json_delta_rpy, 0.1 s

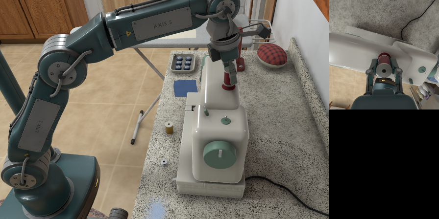R 578 210 314, 19 7 -98, 34 -94 -1, 28. Camera 543 -401 736, -18 73 -66, 98 17 -8

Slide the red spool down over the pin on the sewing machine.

{"arm": {"position": {"x": -1.0, "y": 0.1, "z": -2.9}, "grip": 0.26}}
